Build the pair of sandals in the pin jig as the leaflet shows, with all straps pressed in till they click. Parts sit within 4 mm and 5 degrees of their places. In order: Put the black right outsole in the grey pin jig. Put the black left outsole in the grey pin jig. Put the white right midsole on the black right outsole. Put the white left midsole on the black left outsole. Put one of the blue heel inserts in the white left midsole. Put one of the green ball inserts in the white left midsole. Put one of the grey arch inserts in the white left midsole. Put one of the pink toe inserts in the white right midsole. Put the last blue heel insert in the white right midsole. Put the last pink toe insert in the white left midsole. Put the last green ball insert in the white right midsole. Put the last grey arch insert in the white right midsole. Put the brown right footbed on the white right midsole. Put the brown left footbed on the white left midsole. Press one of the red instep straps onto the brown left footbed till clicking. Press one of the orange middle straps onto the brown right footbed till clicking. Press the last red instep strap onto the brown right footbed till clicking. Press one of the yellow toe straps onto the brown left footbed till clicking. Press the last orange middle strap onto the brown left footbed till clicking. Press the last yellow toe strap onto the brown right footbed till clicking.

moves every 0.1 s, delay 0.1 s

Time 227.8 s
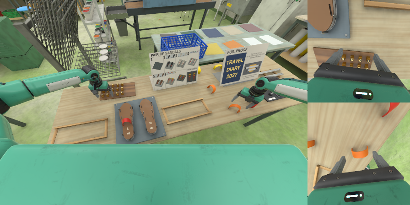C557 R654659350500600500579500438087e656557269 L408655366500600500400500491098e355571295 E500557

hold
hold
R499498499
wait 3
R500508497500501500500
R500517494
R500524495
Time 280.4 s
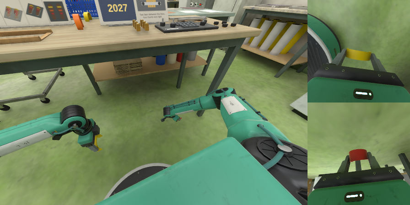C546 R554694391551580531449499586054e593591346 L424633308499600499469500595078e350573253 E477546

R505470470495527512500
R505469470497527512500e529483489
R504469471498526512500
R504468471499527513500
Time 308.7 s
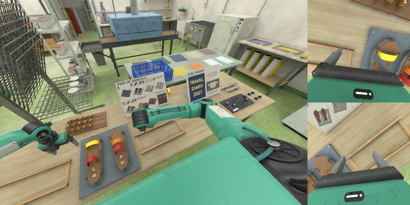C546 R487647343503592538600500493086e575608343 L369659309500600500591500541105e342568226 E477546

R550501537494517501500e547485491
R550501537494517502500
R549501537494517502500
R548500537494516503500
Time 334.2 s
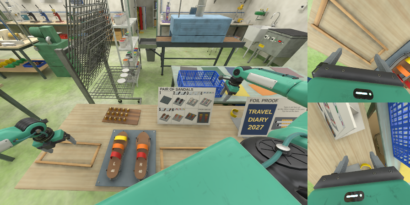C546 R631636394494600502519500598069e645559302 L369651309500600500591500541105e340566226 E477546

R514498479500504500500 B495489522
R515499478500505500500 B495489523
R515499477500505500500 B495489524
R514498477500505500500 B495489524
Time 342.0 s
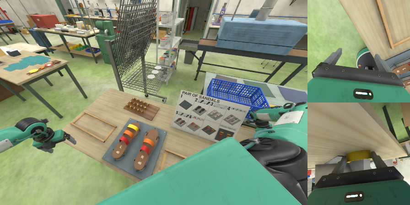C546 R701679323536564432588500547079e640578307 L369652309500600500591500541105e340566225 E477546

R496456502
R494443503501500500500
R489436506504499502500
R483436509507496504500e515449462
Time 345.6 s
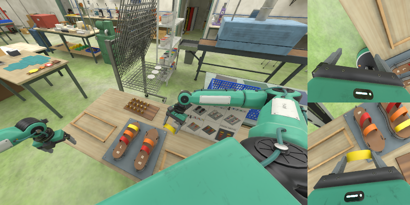C546 R520644333469586461423501563079e628575325 L369652309500600500591500541105e341566225 E477546

R447517504491483506500
R452523504492484505500
R466529503495489504500e454525518
R480532501497493502500e469519509
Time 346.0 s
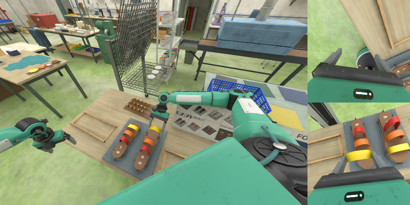C546 R499652334474578442409501542079e604590340 L369652308500600500591500541105e341566224 E477546

R493527500
R499518499
R501509500
hold
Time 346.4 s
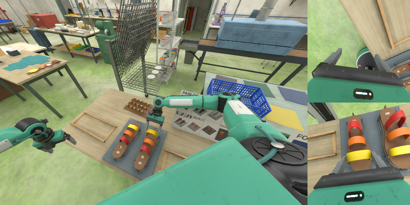C546 R495663335476577440408501538079e596596342 L369652308500600500591500541105e341566224 E477546

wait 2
R501499499
hold
R502499499
R502499499
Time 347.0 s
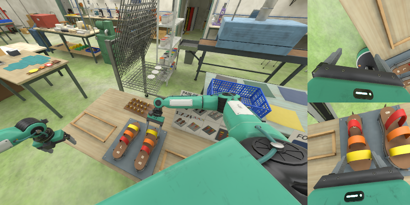C546 R495663335476577441408501538079e596596342 L369652308500600500591500541105e341566225 E477546

hold
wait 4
R501500498
R502502497500500501500
R502504497
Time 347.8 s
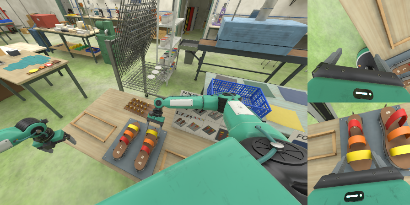C546 R496663334476577440408501538079e596596342 L369652308500600500591500541105e341566225 E477546

R502504498
R501504499
R501504499
R501504499
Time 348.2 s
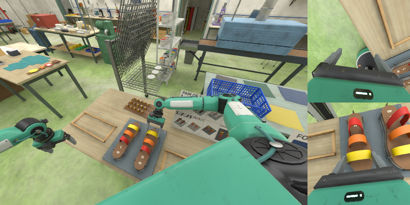C546 R496665334475576440408500538079e596597341 L369652308500600500591500541105e341566225 E477546

R501504499
R500504499
R500505499
R501505499
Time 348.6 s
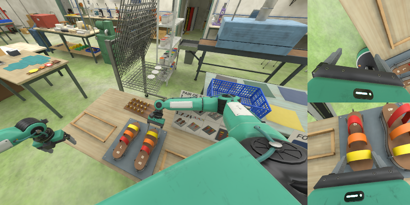C546 R496667334475576440408500538079e596598341 L369652308500600500591500541105e341566225 E477546

R501505500
R501505500
R500505499
R500505499
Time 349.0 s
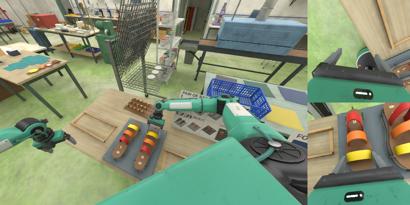C546 R496670334475576440408500538079e595599341 L369652308500600500591500541105e341566225 E477546

R501506499
R501508499
R501510499
R501513499
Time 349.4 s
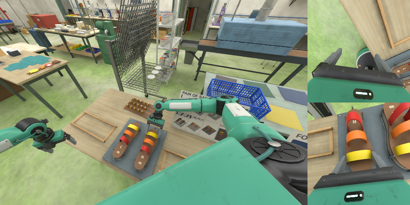C546 R496670335475576440408500538079e595600341 L369652309500600500591500541105e341566225 E477546

R501515499
R500499500501500500500
R501499500
hold
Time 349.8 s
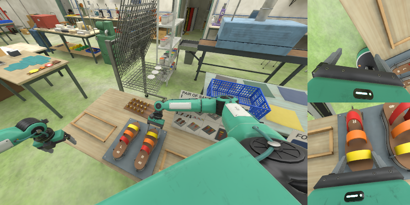C546 R496670335475576440408500538079e595600341 L369652309500600500591500541105e341566225 E477546

hold
hold
hold
hold
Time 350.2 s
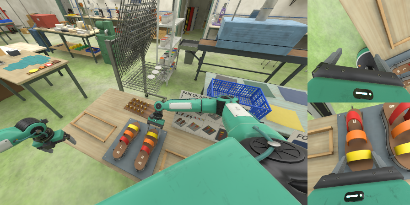C546 R496670334475576440408500538079e595600340 L369652308500600500591500541105e341566225 E477546

R501499499500500500511
hold
hold
hold
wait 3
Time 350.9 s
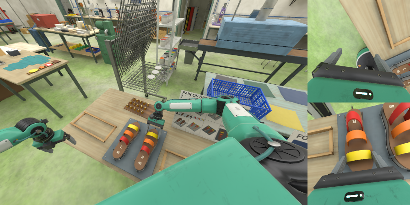C546 R496670334475576440408500538090e595600340 L369652308500600500591500541105e341566224 E477546

R501500499
R500498499
R500489499
R501478500501500500500
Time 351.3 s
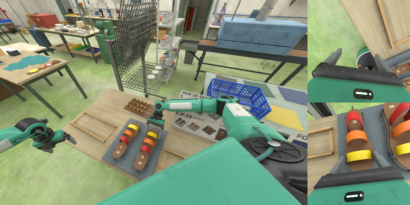C546 R496669334475576440408500538090e595600340 L369652308500600500591500541105e341566225 E477546

R506468501503500499500
R512465502505500498515
R526470506511500495500e522473499
R541478510518500492500e530468495
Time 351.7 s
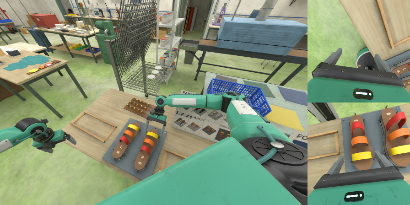C546 R500657335477580444408500538105e599594341 L369652308500600500591500541105e341566225 E477546

R551488513522500491500e535471488
R554494514523500490500e535475484
R554497515524500490500
R550501514523500490500
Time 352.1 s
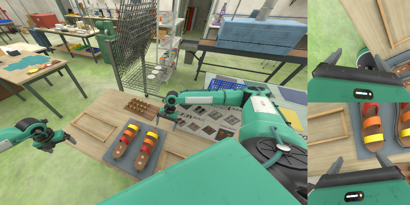C546 R520652341489596473408500539105e614582336 L369652308500600500591500541105e341566225 E477546

R542508512519500491500
R533514509514500493500
R519516505508499496500
R508514502504499498500
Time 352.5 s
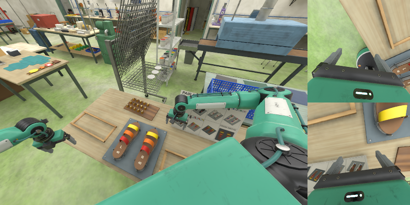C546 R537656346499600498408500539105e624577328 L369652309500600500591500541105e341566225 E477546

R502509500
hold
hold
hold
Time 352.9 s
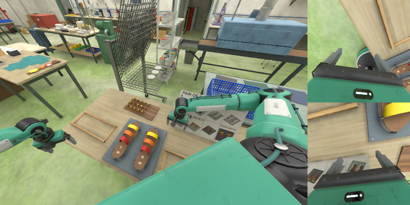C546 R538660346500600500408501538105e625578328 L369652309500600500591500541105e341566225 E477546

hold
hold
hold
hold
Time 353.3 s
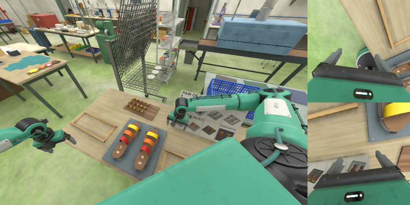C546 R537660346500600500408501538105e625578328 L369652309500600500591500541105e341566225 E477546

hold
hold
hold
hold
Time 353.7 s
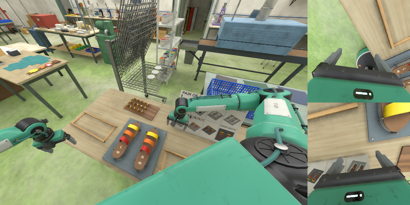C546 R537660346500600500408501538105e625578328 L369652309500600500591500541105e341566225 E477546

done
